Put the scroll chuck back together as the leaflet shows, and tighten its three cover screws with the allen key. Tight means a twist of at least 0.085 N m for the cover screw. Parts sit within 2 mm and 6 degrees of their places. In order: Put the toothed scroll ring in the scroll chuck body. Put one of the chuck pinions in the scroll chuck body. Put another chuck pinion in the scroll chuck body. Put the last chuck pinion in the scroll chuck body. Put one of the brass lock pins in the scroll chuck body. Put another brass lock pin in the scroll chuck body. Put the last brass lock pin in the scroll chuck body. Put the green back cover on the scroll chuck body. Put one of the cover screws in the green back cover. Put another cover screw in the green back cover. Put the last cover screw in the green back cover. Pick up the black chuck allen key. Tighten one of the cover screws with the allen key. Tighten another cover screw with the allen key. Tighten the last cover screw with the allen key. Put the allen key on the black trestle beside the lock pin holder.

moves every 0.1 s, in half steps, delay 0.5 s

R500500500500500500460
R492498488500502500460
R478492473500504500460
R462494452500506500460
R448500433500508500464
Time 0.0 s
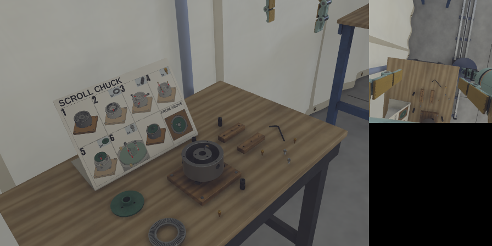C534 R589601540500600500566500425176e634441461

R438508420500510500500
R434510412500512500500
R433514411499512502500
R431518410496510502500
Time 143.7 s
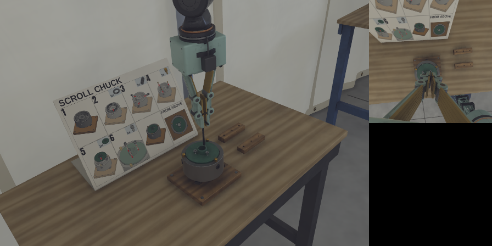C534 R505632451500600500589500546004e577457428

R500500500500582500500
R500500500500582500500
R500500500500582500500
R500500500500584500500
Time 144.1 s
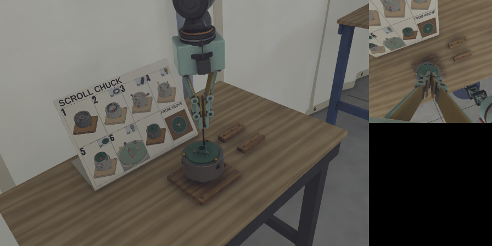C534 R505632451500600500600500504004e577457428

R500500500500584500500
R500500500500584500500
R500500500500582500500
R500500500500582500500
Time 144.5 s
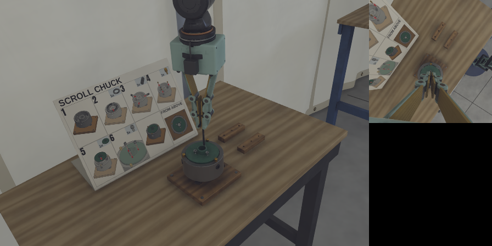C534 R505632451500600500585500448004e577457428

R500500500500584500500
R500500500500584500500
R500500500500584500500
R500500500500584500500
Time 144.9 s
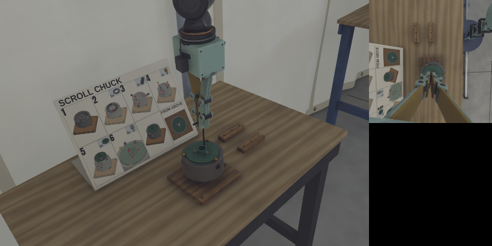C534 R505632451500600500540500408004e577457428

R500500500500582500500
R500500500500582500500
R500500500500584500500
R500500500500584500500
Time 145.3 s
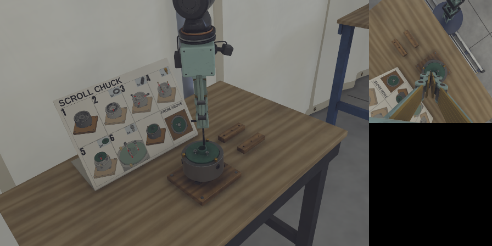C534 R505632451500600500481500402004e577457428

R500500500500584500500
R500500500500584500500
R500500500500584500500
R500500500500582500500
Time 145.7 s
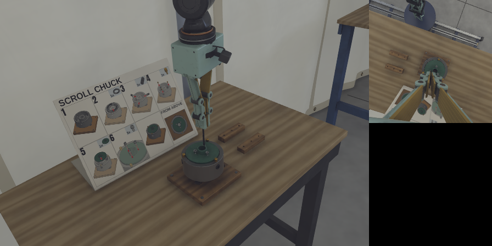C534 R505632451500600500428500430004e577457428

R500500500500582500500
R500500500500582500500
R500500500500584500500
R500500500500584500500
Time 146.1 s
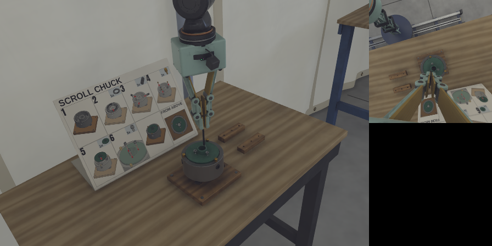C534 R505633451500600500401500484004e577457428

R500500500500584500500
R500500500500582500500
R500500500500582500500
R500500500500584500500
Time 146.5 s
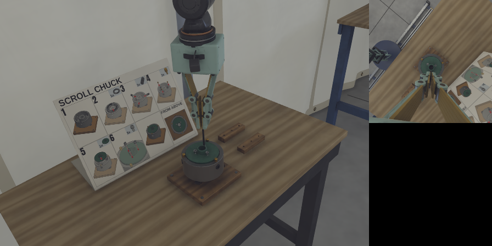C534 R505633451500600500413500549004e577457428

R500500500500584500500
R500500500500582500500
R500500500500556500500
R500500500500524500500
